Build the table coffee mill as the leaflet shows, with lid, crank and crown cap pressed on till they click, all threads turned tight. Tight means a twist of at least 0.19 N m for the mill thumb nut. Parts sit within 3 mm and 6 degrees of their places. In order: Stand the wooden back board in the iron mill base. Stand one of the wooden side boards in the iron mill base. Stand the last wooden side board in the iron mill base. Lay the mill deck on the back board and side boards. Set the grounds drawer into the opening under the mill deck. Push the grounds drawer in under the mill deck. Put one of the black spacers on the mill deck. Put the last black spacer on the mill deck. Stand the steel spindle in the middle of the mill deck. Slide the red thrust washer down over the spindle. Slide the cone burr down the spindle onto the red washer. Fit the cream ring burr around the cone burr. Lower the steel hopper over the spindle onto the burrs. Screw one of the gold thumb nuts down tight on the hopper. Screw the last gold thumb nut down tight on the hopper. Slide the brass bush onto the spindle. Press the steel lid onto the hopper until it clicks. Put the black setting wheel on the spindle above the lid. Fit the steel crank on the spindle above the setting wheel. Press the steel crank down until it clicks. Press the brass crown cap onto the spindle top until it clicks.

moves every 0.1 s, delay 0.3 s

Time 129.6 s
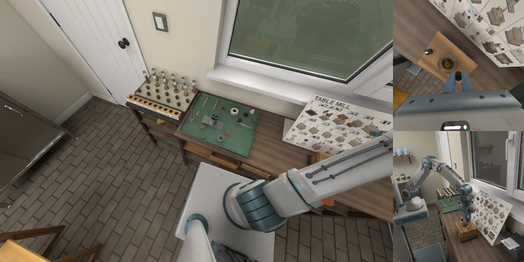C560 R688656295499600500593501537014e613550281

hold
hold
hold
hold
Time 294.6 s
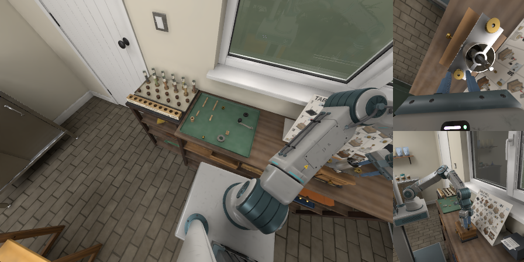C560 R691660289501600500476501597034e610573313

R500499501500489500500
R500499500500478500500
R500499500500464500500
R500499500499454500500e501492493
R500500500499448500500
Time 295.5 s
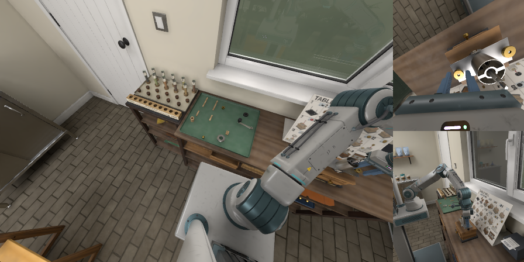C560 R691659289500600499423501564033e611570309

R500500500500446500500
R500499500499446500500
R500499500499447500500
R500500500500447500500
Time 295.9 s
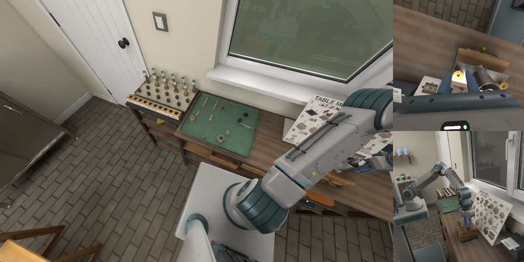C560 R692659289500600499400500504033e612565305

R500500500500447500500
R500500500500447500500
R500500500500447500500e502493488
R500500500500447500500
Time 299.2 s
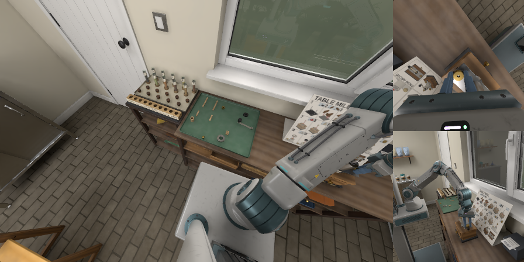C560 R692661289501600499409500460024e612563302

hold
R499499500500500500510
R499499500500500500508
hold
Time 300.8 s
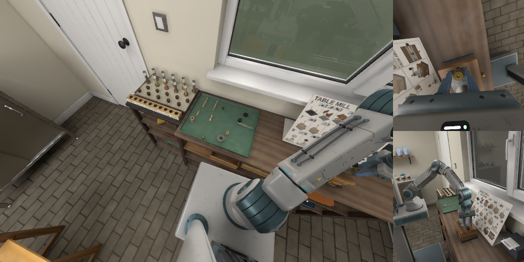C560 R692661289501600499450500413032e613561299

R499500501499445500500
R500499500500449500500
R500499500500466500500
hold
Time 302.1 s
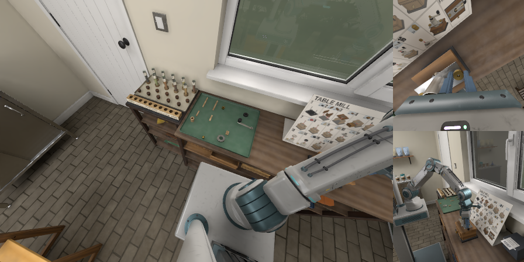C560 R692661289501600500560499420024e615556287

R500501500500543500500e496507517
R500501500500552500500
R500501500500555500500
R500501500500555500500
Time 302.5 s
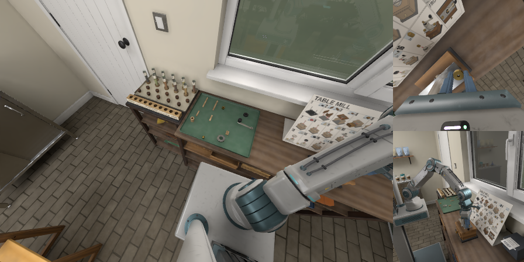C560 R692661289501600500542499409024e615556289

R500501500501554500500
R500501500501554500500
R500500500501555500500
R500500499500555500500
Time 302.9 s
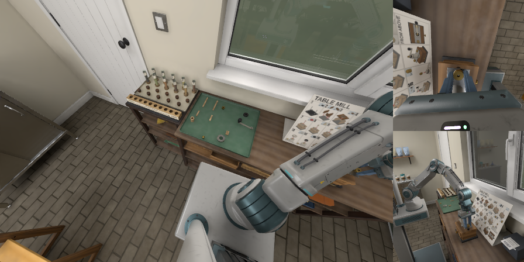C560 R692661289501600499470499405024e614560296

R500500499500555500500e497513517
R500500499500543500500
R500500499500523500500
hold
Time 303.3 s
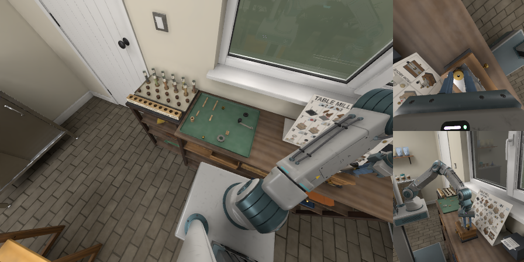C560 R692661289500600499413500452024e612563301

hold
hold
R499500499500500500510
R499500499500500500508
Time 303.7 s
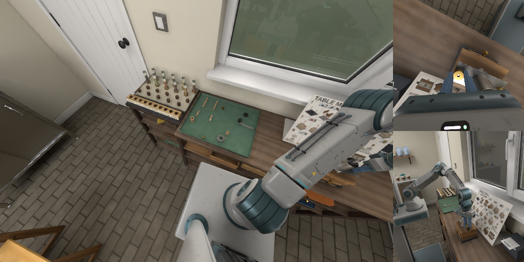C560 R692661289500600499401500489024e612566305

R500500500
hold
R500500501500494500500
R500500500500484500500
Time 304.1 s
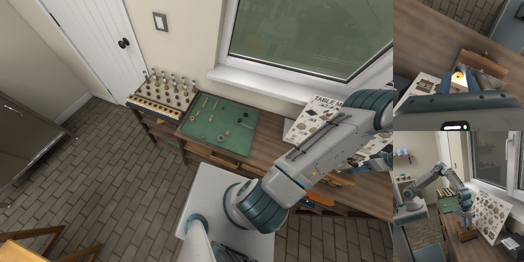C560 R691661289500600499401500489033e612566305

R500500500500470500500
R500500500499457500500
R500500500499449500500
R500499500500446500500
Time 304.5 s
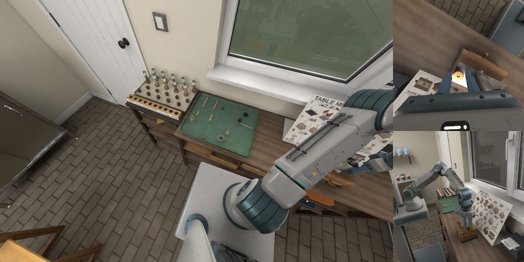C560 R692661289500600500402500480032e612565304

R500500500500445500500
R500500500500445500500
R500500500500446500500e502493487
R500499500500446500500
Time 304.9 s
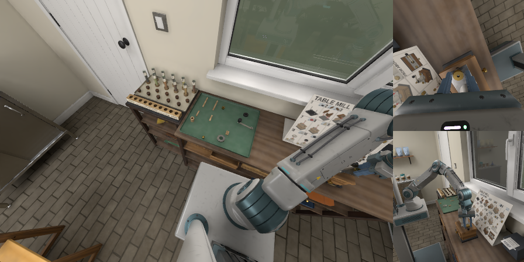C560 R692661289500600499435500424032e613562299

R500500500500445500500
R500500500499445500500
R500499500500457500500
R499499501500477500500
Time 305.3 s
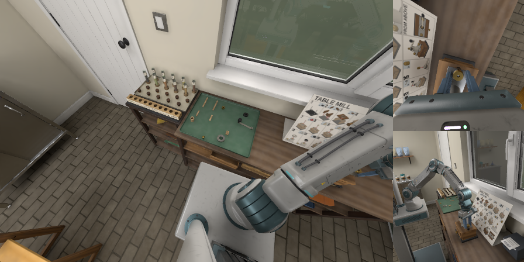C560 R692661289501600500505500400032e614558293

hold
hold
hold
R500500500500501500467
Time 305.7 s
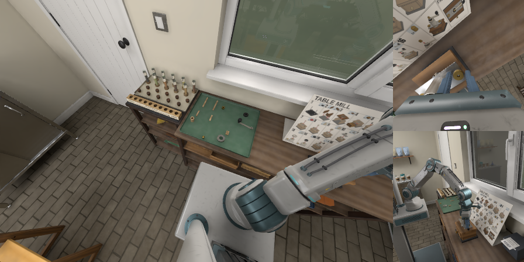C560 R692661289501600500559499419032e615556288

hold
hold
hold
R500500500500502500500
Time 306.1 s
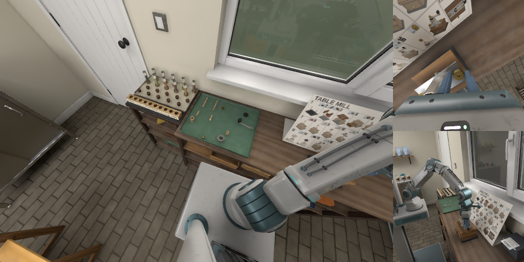C560 R692661289501600500560499420024e615556288

R500500500500510500500
R500500500500522500500
R500500500500537500500
R500500500500548500500
R500500500500553500500
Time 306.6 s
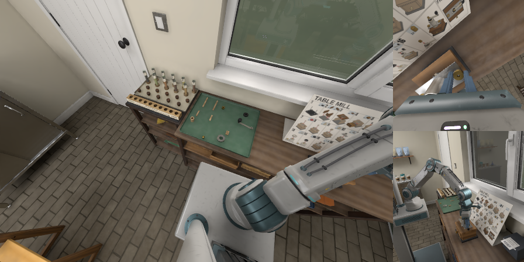C560 R692661289501600500555499417024e615556288

R500500500501554500500
R500500499501555500500e496509518
R500500499500555500500
R500500499500555500500
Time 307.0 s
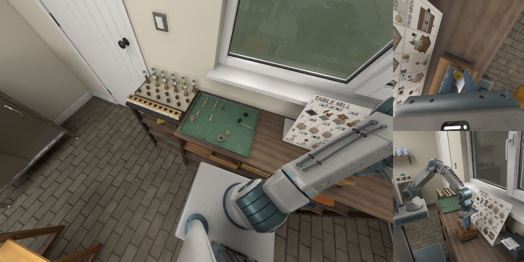C560 R692661289501600499498499400024e614558293

R500500499500554500500
R500500499500554500500
R500500499500551500500
R500500499500534500500
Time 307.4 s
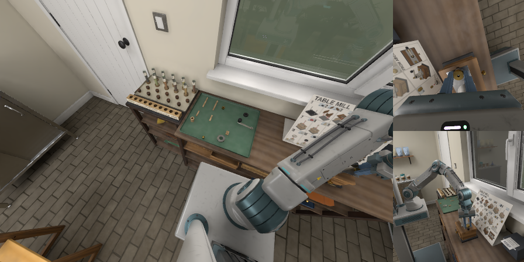C560 R692661289500600499429500429024e613562300

hold
hold
R500500499500500500500
hold
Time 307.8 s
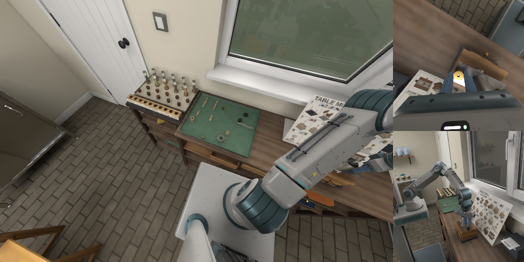C560 R692661289500600500401500487024e612566304

R500500499500500500510
R500500499500500500508
hold
hold
R500500501500494500500
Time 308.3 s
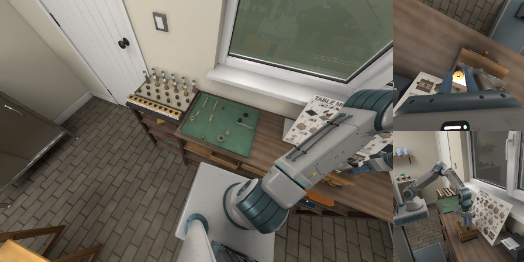C560 R692661289500600500401500489034e612566304

R500500500500484500500
R500500500500470499500
R499500500499457500500e501493492
R500499500499449500500
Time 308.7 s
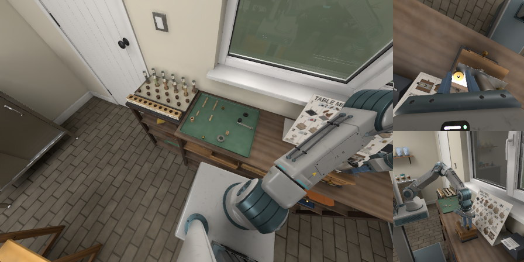C560 R692661289500600500401500489032e612566304

R500499500499446500500
R500500500500445500500
R500500500500445500500
R500500500500446500500
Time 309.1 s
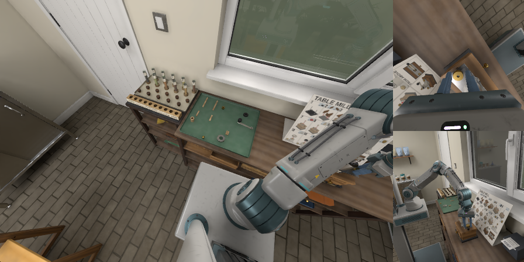C560 R692661289500600499416500446032e613563301

R500499500500446500500e502493486
R500500500499445500500
R500500500499445500500
R500500500500457500500
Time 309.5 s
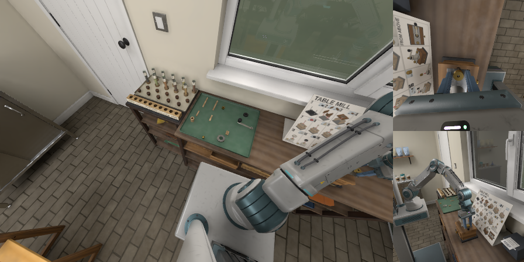C560 R692661289501600499477500403032e614559294

R500499500500477500500
hold
hold
hold
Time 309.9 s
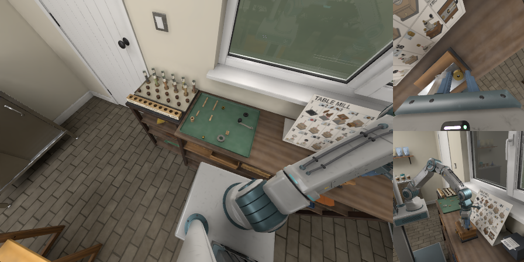C560 R692661289501600500554499416032e615556288

R499500500500501500467
hold
R500500500
hold
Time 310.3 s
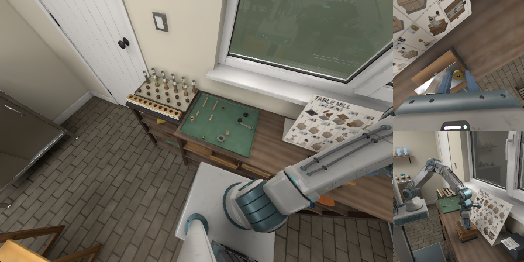C560 R692661289501600499560499420032e615556288

R500500500500502500500
R500500500500510500500
R499500499501522500500
R499500499501537500500
R499500499501548500500
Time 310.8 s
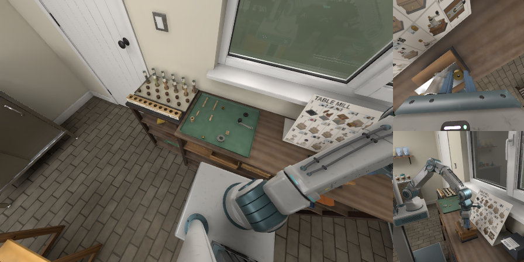C560 R692661289501600499558499419024e615556288

R499500499500553501500
R499500499501555501500
R499500499501555501500e497510518
R499500499500555500500
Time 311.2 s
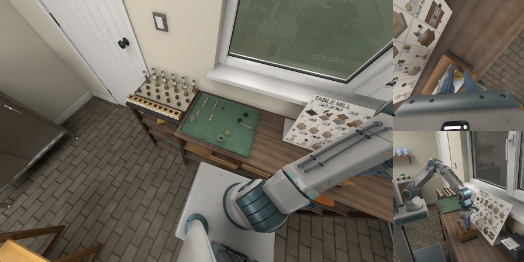C560 R692661289502600500517499401024e614557292

R500500499500555500500
R500500499500555500500
R500500499500555500500
R499500499500552501500
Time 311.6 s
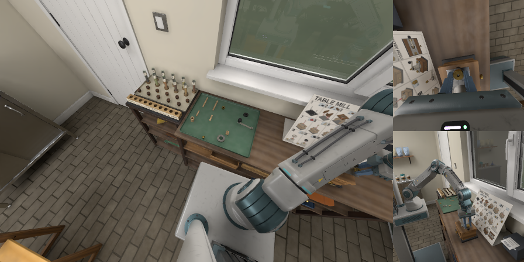C560 R692661289501600500445500417024e613561298

R499500499501535500500
R499500499500515500500
hold
hold
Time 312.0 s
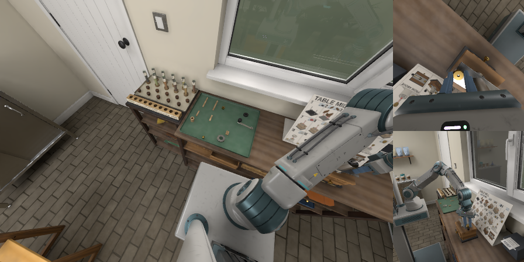C560 R692661289501600499403500476025e612565304

R499500499500500500510
R499500499500500500509
R500500500
hold
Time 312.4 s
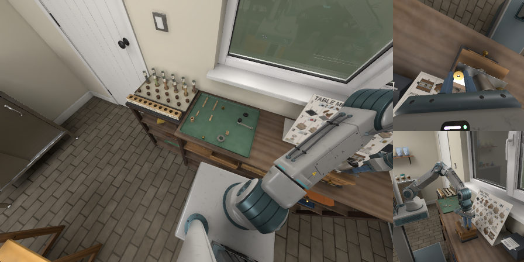C560 R692661289501600499401501489024e612566305

R500499500
R500492500
R499485500
R498483498
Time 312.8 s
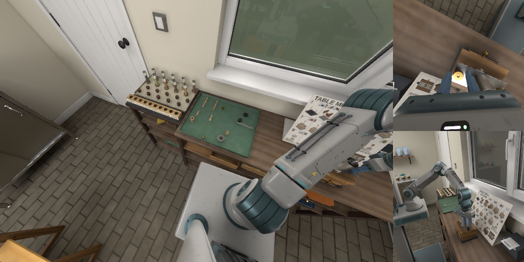C560 R692661289501600499401501489033e612565305

R497485493
R494490486501499501500
R490496479e498491493
R484500468502497500500e497487489
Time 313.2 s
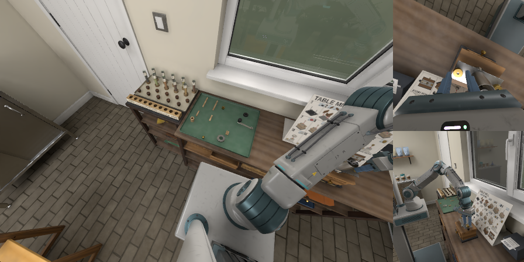C560 R691657289501600499401501489033e610563304

R476501463502496500500
R460503475503494500500
R447506498504493501500
R441508523504492501500
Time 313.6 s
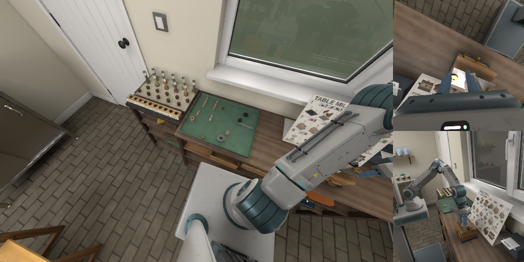C560 R687654281500600501401500487033e609559301

R443508537504493502500
R445508544504493502500
R446508546504493502500
R446508546504493502500e467485508
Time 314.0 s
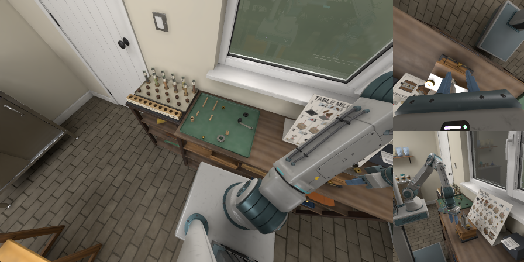C560 R669656278500600506402501478033e600547298

R447508545504493502500e469487507
R446508545504492502500e471488504
R446508545505492502500e474489502
R446508545505492502500
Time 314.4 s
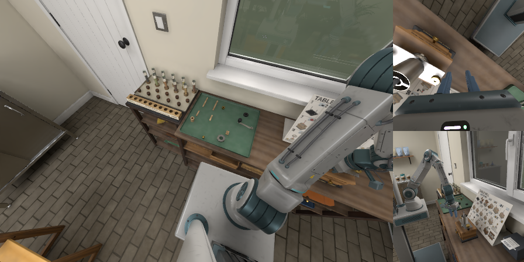C560 R647659296497599512405501469033e586539301

R447508544505492503500
R446508544504492503500
R446508544504492503500
R446508545504491502500
